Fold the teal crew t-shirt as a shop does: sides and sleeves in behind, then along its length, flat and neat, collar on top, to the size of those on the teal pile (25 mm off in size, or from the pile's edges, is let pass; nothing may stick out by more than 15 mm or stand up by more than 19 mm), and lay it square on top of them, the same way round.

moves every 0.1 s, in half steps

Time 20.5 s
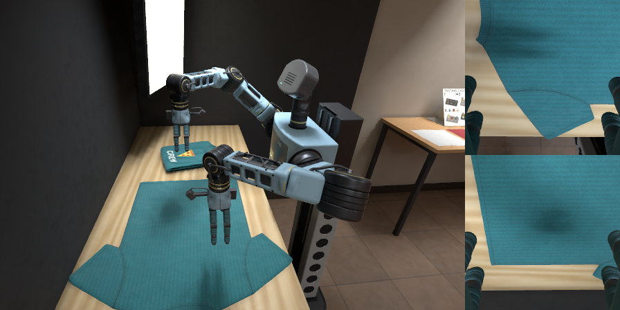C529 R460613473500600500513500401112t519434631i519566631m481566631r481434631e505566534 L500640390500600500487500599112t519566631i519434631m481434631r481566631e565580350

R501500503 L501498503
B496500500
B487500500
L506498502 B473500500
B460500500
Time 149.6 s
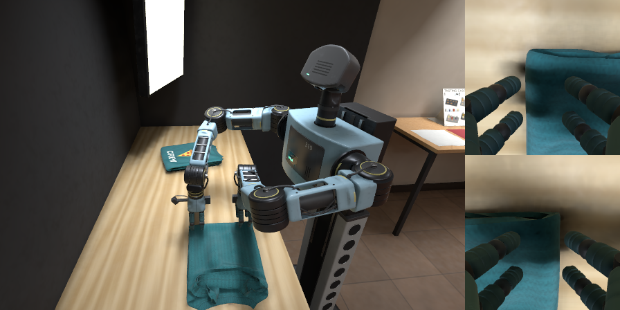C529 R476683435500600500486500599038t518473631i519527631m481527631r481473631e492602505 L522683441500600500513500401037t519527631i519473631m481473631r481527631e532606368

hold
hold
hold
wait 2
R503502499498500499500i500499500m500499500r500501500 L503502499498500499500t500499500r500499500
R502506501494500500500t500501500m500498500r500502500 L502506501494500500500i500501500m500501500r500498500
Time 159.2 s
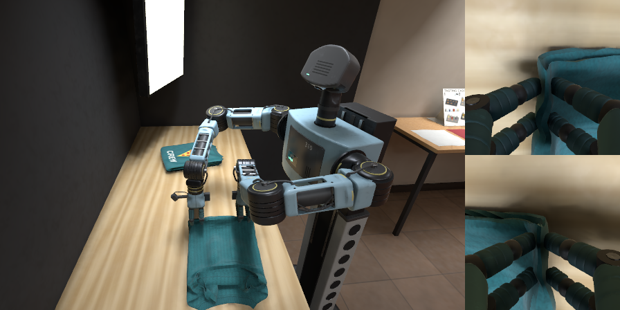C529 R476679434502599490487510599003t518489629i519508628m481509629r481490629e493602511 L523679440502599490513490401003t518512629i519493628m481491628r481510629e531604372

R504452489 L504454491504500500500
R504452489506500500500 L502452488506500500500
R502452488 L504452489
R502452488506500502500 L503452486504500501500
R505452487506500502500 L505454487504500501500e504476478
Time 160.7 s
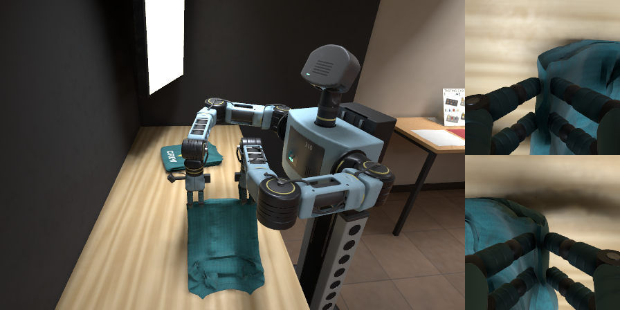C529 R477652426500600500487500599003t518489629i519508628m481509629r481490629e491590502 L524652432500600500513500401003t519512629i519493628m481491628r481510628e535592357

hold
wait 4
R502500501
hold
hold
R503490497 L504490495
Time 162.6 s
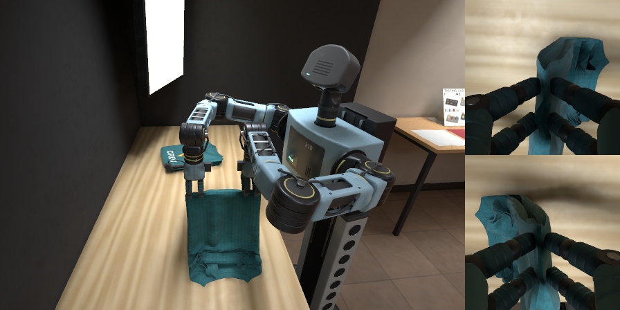C529 R479634417500600500487500599003t518489629i519508628m481509629r481490629e492583493 L525634423500600500513500401003t519512629i519493628m481491628r481510628e540585348

R505456476 L507456477
R506458479 L506458479e515478482
R505462481 L506462479
R505466482 L505466482
R504470484 L505472487
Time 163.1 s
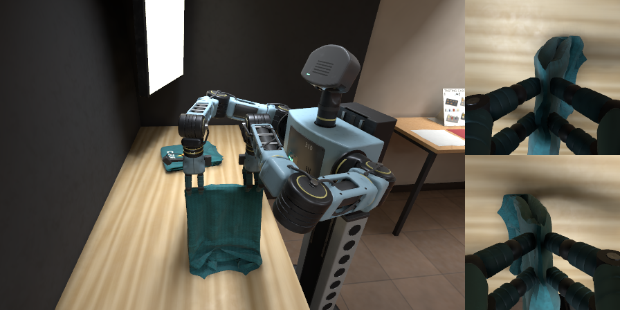C529 R479626412500600500487500599003t518489629i519508628m481509629r481490629e493579488 L526626418500600500513500401003t519512629i519493628m481491628r481510628e543581345

R504480491 L504482491
hold
hold
hold
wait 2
L503498503
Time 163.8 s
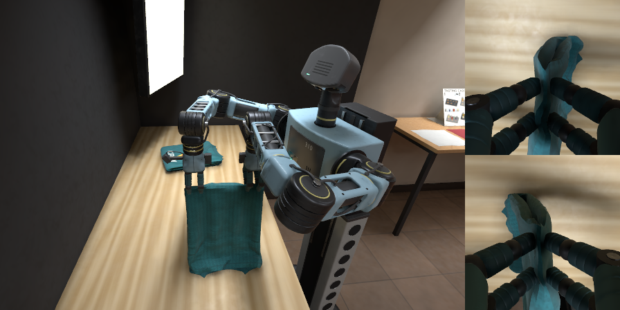C529 R479624411500600500487500599003t518489629i519508628m481509629r481490629e493578486 L526624417500600500513500401003t519512629i519493628m481491628r481510628e544580344

hold
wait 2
L502500501
L502498501
R502490501e501492496 L502492501e500492500
R502476501e501478496 L502478501e500478500
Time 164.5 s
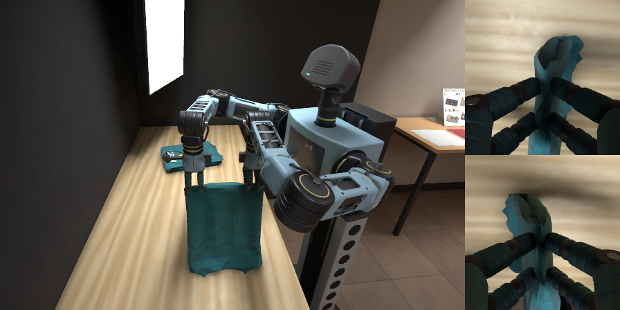C529 R479624411500600500487500599003t518489629i519508628m481509629r481490629e493578486 L526623417500600500513500401003t519512629i519493628m481491628r481510628e544580344

R502458501e501462496 L502460501e500462500
R504444501e501452496 L504444501e500452500
R504440501e501448496 L504440501e500450500
R504444501e500450496 L504444501e500452500
R502446501e500450496 L502446501e500450500
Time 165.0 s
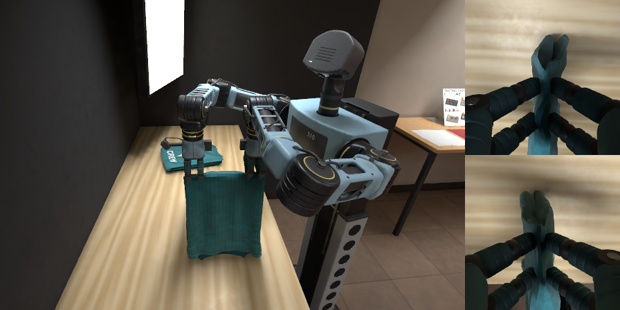C529 R480612411500600500487500599003t518489629i519508628m481509629r481490629e493568486 L526612417500600500513500401003t519512629i519493628m481491628r481510628e544570344

R502450501e500452496 L502450501e500450500
R502452501e500452496 L502452501e500452500
R502452501e500454496 L502452501e500454500
R502450501e500454496 L504452501e500454500
R502452501e500454496 L504452501e500454500
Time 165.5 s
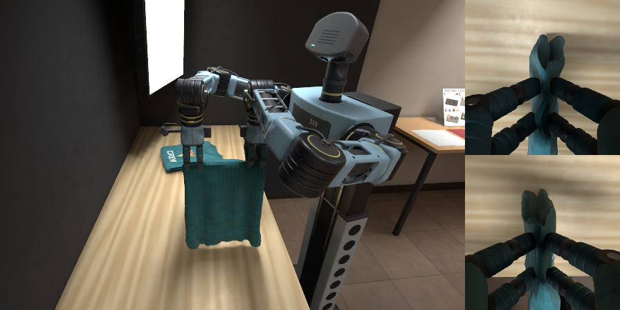C529 R479601411500600500487500599003t518489629i519508628m481509629r481490629e493557486 L526601417500600500513500401003t519512629i519493628m481491628r481510628e544559344

R504458501e499456497 L504458501e501456498
R504470501e499464497 L502470501e499464497
hold
hold
hold
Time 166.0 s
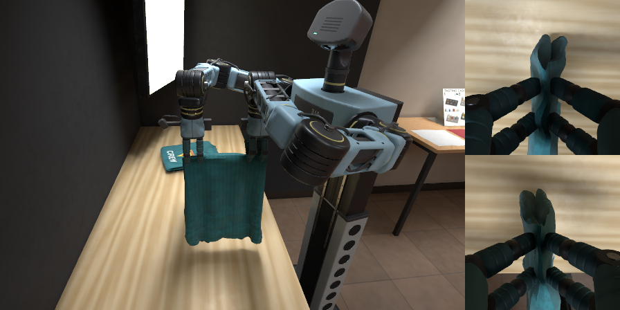C529 R480597411500600500487500599003t518489629i519508628m481509629r481490629e493550486 L526597417500600500513500401003t519512629i519493628m481491628r481510628e544553344

R502498501
hold
hold
hold
hold
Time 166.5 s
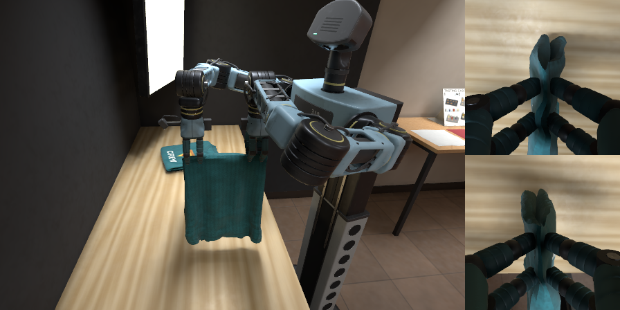C529 R480597411500600500487500599003t518489629i519508628m481509629r481490629e493550486 L526597417500600500513500401003t519512629i519493628m481491628r481510628e544553344

hold
hold
hold
hold
R503498503502504501500 L505498498502502501500
R503498508504508501500 L507498494502506501500
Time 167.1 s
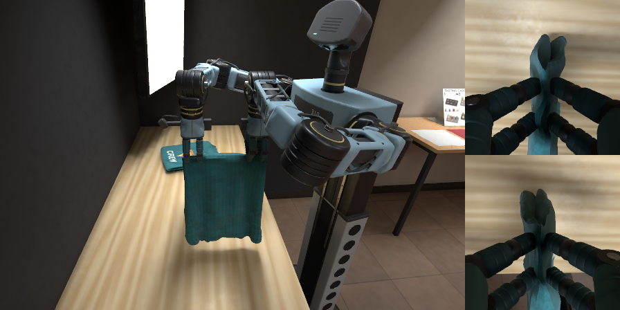C529 R480597412500600501488499599003t518489629i519508628m481509629r481490629e493550486 L526597417500600501512501401003t519512629i519493628m481491628r481510628e544553344

R505498510504512501500 L508498490504512501500
R506496513504514501500 L509498488504514501500
R508496514504516500500 L507498488504516501500
R507496515506516500500 L508498486504518500500
R507498515506518500500 L508498486504520500500
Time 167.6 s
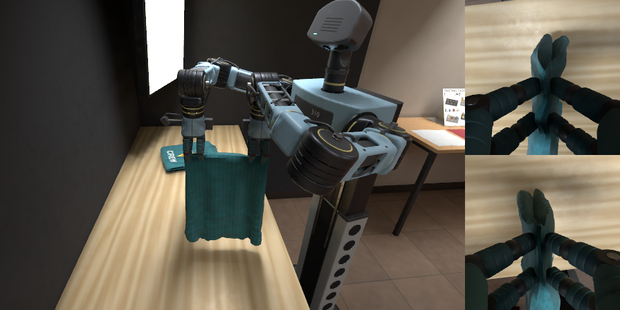C529 R480596414500600504499496600003t518489629i519508628m481510629r481490629e493549487 L527596414500600504501504400003t519512629i519493628m481491628r481510628e546555340

R507498515506520500500 L506498483504520500500
R509498516506522500500 L506498483504522500500
R510498519507522498500 L505498482504522500500
R509498521507522498500 L505498482507524498500
R511498521507524498500 L505498482507524498500
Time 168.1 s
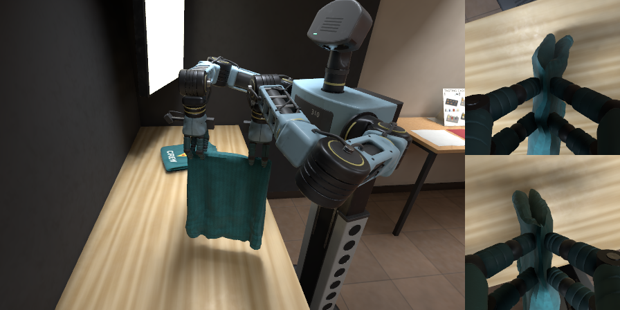C529 R482596418501600509516491598003t518489629i519508628m481510629r481490629e493549489 L528596410501600508484509402003t519512629i519493628m481491628r481510628e549558336

R511496521507526498500 L505498481507524498500
R514496520507526498500 L503496480507524498500
R514496520507526498500 L503498480507526498500
R516498521507526498500 L503498482505526498500
R516498521508528497500 L501498481505528498500
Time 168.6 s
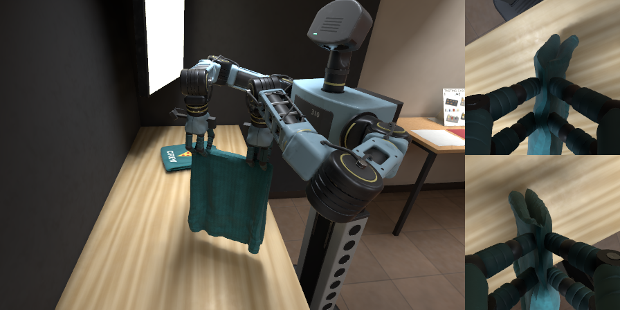C529 R484596423505599513535486593003t518489629i519508628m481510629r481490629e493548491 L528596406505599513466514407003t519512629i519492628m481491628r481510628e553561331

R516498521508528497500i500480489 L498498482505528498500
R517496522508528497500 L498498482508528497500
R517496522508526497500 L498496482508528497500
R520496520506528496500 L498496482506528496500
R520498520506528496500 L496498481506528496500
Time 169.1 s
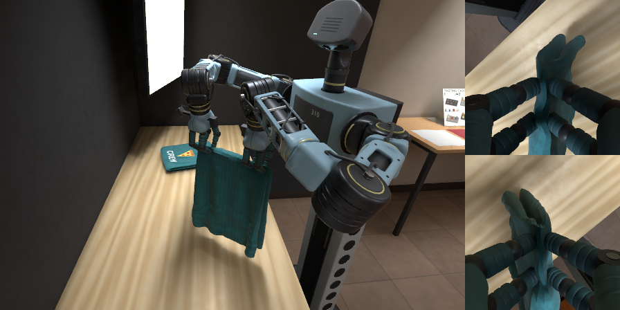C529 R488596427510598517553480582003t518489629i519508628m481510629r481490629e493547493 L527596402511598517447520418003t519511629i519492628m481491628r481510628e556564329

R521498519507528494500 L494498483506526496500
R521498519507528494500 L494498483506526496500e507506494
R521498517507528494500 L493498485506528496500e503502497
R523498517506526496500 L495498485504528495500
R523496517506526496500 L494498487504526495500
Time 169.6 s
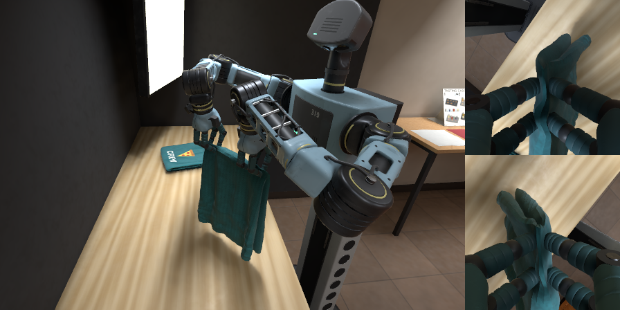C529 R492596431518597518568474569003t518489629i519508628m481510629r481491629e494547496 L525595398518597518432526431003t519511629i519492628m481491628r481510628e557566328

R523496517505526493500 L493498489504526495500e497494503
R522498515505526493500 L492498488504526495500e497488503
R522498515505524493500 L492496488504526495500e497486503
R523498513504524495500 L491496490504524495500e497484503
R523498513504524495500 L491498490504522495500e496482505
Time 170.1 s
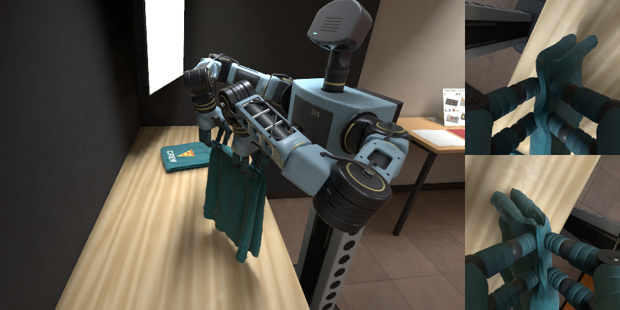C529 R497595434525595518578469554003t518489629i519508628m481510629r481491629e494547500 L523595395526595518421531446002t519511629i519492628m481491628r481509628e556564329

R522496510504522495500 L492498493503522497500e493484508
R522496510503522493500 L494498493501522496500e490492509
R520498510502520494500 L491498495501520496500e487492512
R518498509502520494500 L491498495501518496500e490492509
R518498509502518494500 L493498495501518496500e489486511
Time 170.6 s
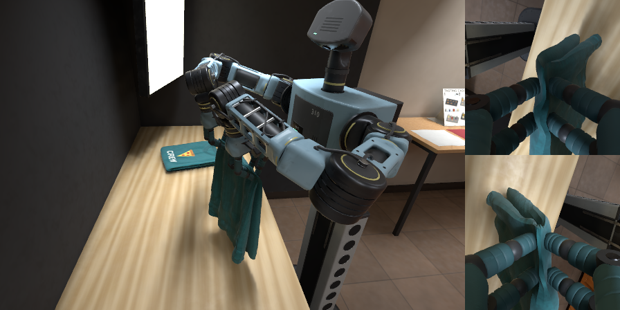C529 R501595436532594515585465540002t518489629i519508628m481510629r481491629e494548503 L521595393531594515415535460002t519511629i519492628m481491628r481509628e554561330

R519498507502516494500 L495498496501516496500e493488508
R517498506501514496500 L495498496501516496500
R515498506501512496500 L495498496501514496500e492486510
R509498504501510498500
hold
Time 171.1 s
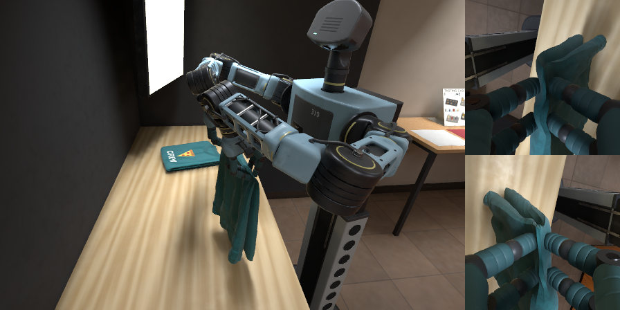C529 R504595437535593513587462531002t518489629i519508628m481509629r481491629e494548505 L520595393535593512413538469002t519511629i519492628m481491628r481509628e553558332

hold
hold
hold
hold
hold
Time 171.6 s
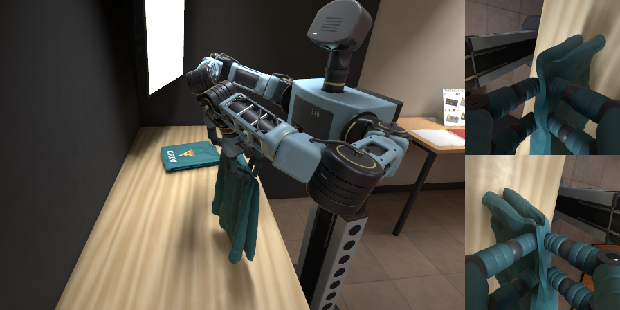C529 R504595436536593512587462531002t518489629i519508628m481509629r481491629e494548506 L520595393535593512413537469002t519511629i519492628m481491628r481509628e553558332

hold
hold
hold
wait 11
B499496499
B496490498
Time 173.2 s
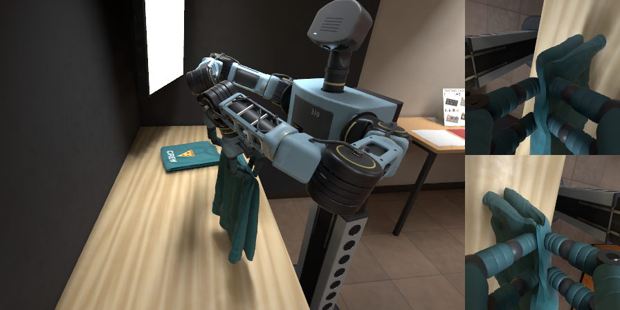C529 R504595437536593513587462531002t518489629i519508628m481509629r481491629e494548506 L520595393535593513413537469002t519511629i519492628m481491628r481509628e553558333

B493482497
B490475496
B488468495
B485462494
B483456493
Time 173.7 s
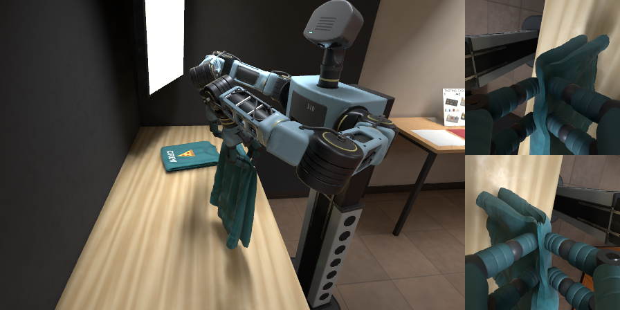C529 R504595454536593512588462529002t518489629i519508628m481509629r481491629e496548523 L519595409536593512412537470002t519511629i519492628m481491628r481509628e551558349

B480451492
B479446491
R504500506500500500500 B477442490
B476439489
R502500505 B474436489
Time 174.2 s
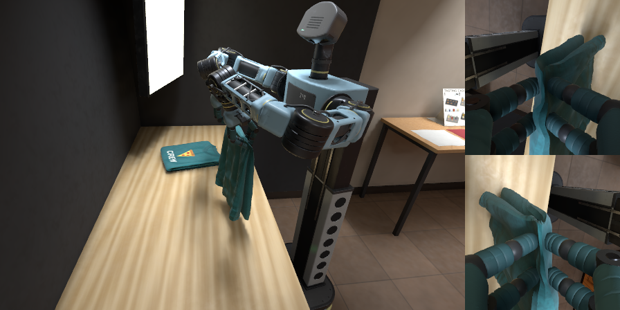C529 R506595488536593511589462526002t518489629i519508628m481509629r481491629e500548558 L520595443536593511411538473002t519511629i519492628m481491628r481509628e550558381

B474433489
B473432489
B473432488
B473433488
B474434489
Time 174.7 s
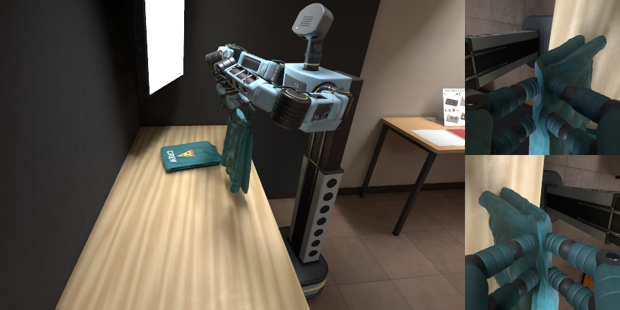C529 R510595531537593509590462523002t518489629i519507628m481509629r481491629e507548600 L521595486536593509410537477002t519511629i519492628m481491628r481509628e549558422

B475436490
B476439490
B477443490
B479447491
B481452492
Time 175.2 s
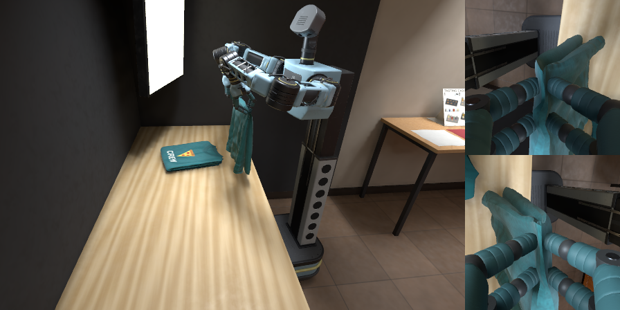C529 R515595569537593508591462519002t518489629i519507628m481509629r481491629e514548638 L524595523537593507409537480002t519511629i519492628m481491628r481509628e550558458

B483457493
B485463493
B488469495
B491477496
B494484497
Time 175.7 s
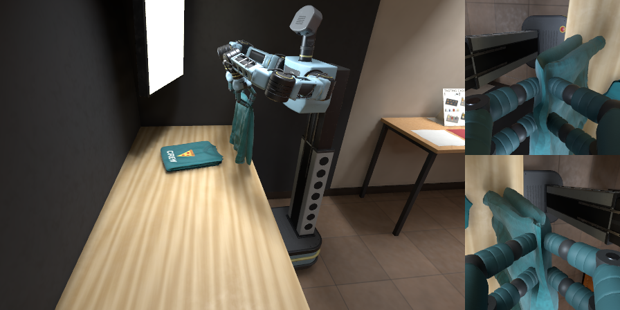C529 R519595590537593507591462517002t518489629i519507628m481509629r481491629e519548659 L527595545537593507409537482002t519511629i519492628m481491628r481509628e551558479

L502500494 B497491498
R502498494
hold
hold
hold
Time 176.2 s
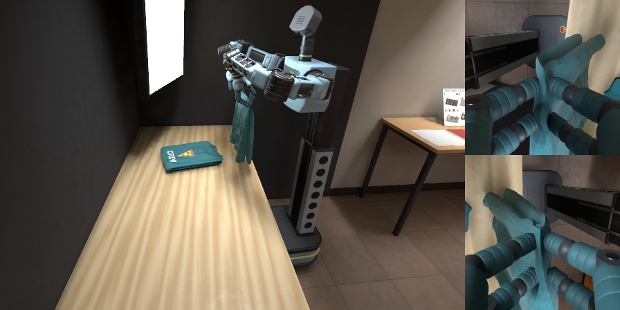C529 R519595592537593507591462517002t518489629i519507628m481509629r481491629e520548662 L527595546537593507409538483002t519511629i519492628m481491628r481509628e551558482

hold
hold
hold
hold
hold
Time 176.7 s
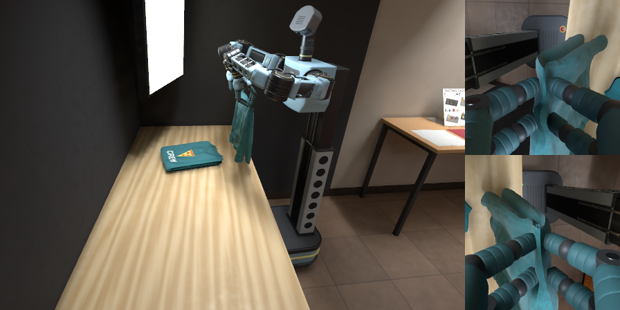C529 R519595592537593507591462517002t518489629i519507628m481509629r481491629e520548662 L527595547537593507409537483002t519511629i519492628m481491628r481509628e551558482

hold
hold
hold
hold
hold
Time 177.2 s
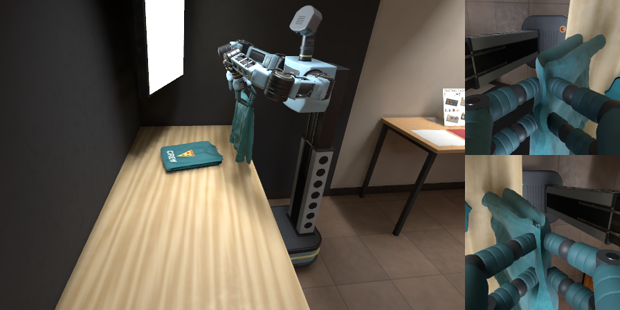C529 R519595592537593507591462517002t518489629i519507628m481509629r481491629e520548662 L527595547537593507409537483002t519511629i519492628m481491628r481509628e551558482

hold
R502500511499500504500 L505500510501500503500
R500500522500498506500 L506500524500498506500
R501500532498496510500 L508500535499496508500
R500500540498494510500 L508500541498496510500
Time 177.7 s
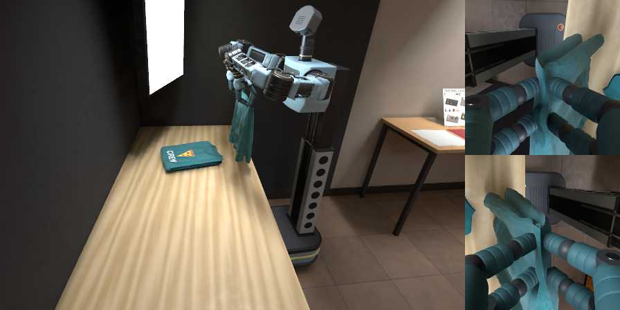C529 R518595595534594507592465518002t518489629i519507628m481509629r481491629e521548665 L528595550534594507408535482002t519511629i519492628m481491628r481509628e550558483

R498502544498494512500 L508502546498494512500
R499502549498494512500 L507502550497494514500
R498502551497494514500r500523487 L508502552497494514500
R497502552497492514500 L509502555497494514500
R497502554497492514500 L510504557497492514500e482484536
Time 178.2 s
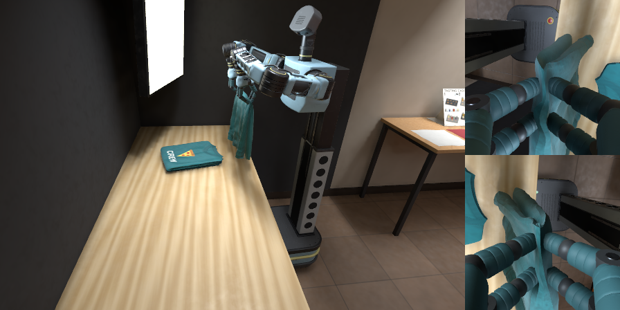C529 R517596606525597506594475524002t518489629i519507628m481509629r481491629e526549675 L528596561525597506406526477002t519511629i519492628m481491628r481509628e546556489

R498502557497492514500 L511504560499492515500e483480539
R498502557497492514500 L511502560498492516500
R498502557496492516500 L511502560496492516500
R497502554496492516500 L510502559496492516500r500478488
R498502555496492516500 L508504559497492514500
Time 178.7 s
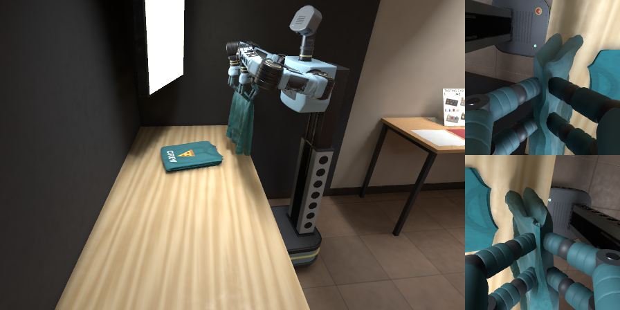C529 R516597618514599504594486530002t518489629i519507628m481509629r481491629e534552687 L530597574514599504406514470002t519511629i519492628m481491628r481509628e542551499

R497502552497492514500 L509504555497492514500t500485493
R499502549498494512500 L509502550497492514500i500521488
R498502544498494512500 L510502547497494514500
R500502540498494512500 L510502542498494512500
R500502534498494510500 L507502537498496510500e497482542
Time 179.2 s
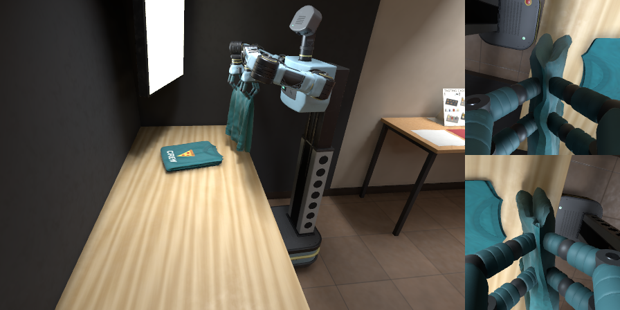C529 R514598629504600501593496535002t518489629i519507628m481509629r481490629e544557697 L531598586504600501407504465002t519511629i519493628m481491628r481509629e539548509

R500500528499496508500 L505500532497496507500
R502500518 L506500519498498506500
R502498507
hold
hold
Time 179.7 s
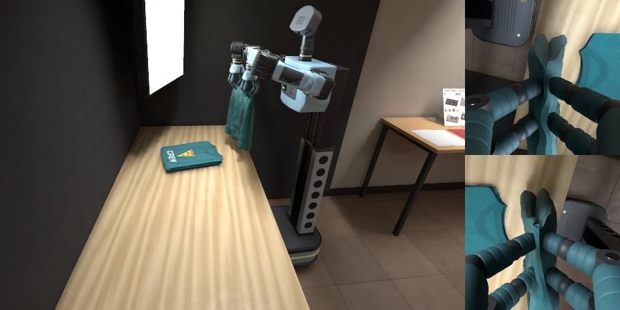C529 R514598633500600500593500537002t518489629i519507628m481509629r481490629e548559699 L531598590500600500407500463002t519511629i519493628m481491628r481510629e539546514

Lm500521488
L503498499
hold
hold
hold
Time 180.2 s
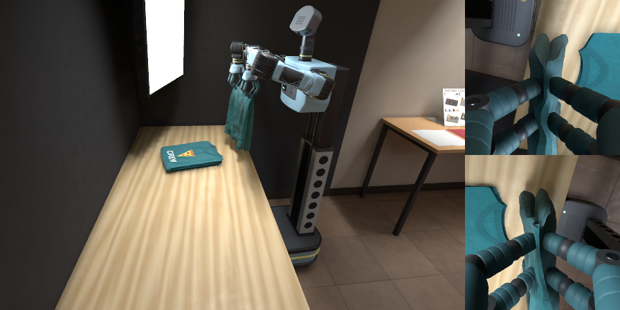C529 R514598633500600501593499537002t518489629i519507628m481509629r481490629e548559699 L531598590500600500407500463002t519511629i519493628m481491628r481510629e539546514

hold
hold
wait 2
R503500499497500501500 L503500499
R498506499497498501500 L498506499
R494512500 L494512500502498501500
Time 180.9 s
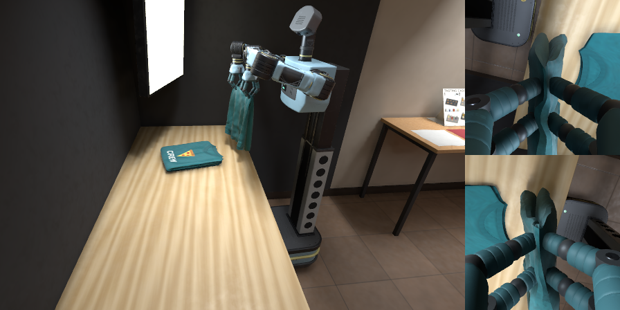C529 R514598633500600500593500537002t518489629i519507628m481509629r481490629e548559700 L531598590500600500407500463002t519511629i519493628m481491628r481510629e539546514

R489518500 L488518498
R485522499 L486522497
R482524497 L482524495
R480522497 L482524495
R481520495 L479522494
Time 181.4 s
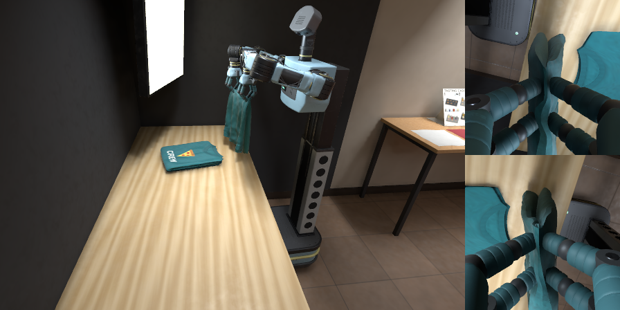C529 R510603633500600500593500538002t518489629i519507628m481509629r481490629e547560699 L527603590500600501407500462002t519511629i519493628m481491628r481510629e538549514

R478520490 L476520489
R475518488e483494489 L475518488
R472516485499500502500 L472516485
R468514483 L468516483
R466514483 L464516482
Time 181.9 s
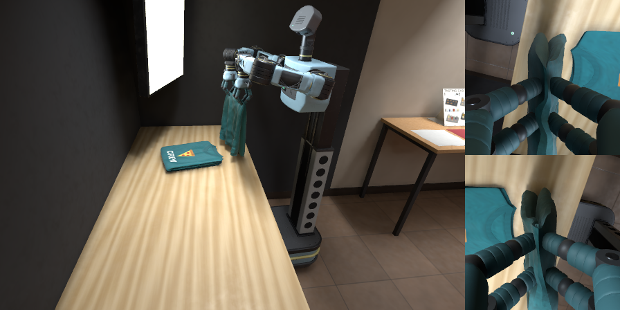C529 R503608631500600499593500538002t518489629i519507628m481509629r481490629e543559696 L521607588500600501407500462002t519511629i519493628m481491628r481510629e538552513

R461514483 L464514482
R460514483 L462514481
R460514481 L460514481
R460514481 L458514480
R460514481 L458514480e497508501
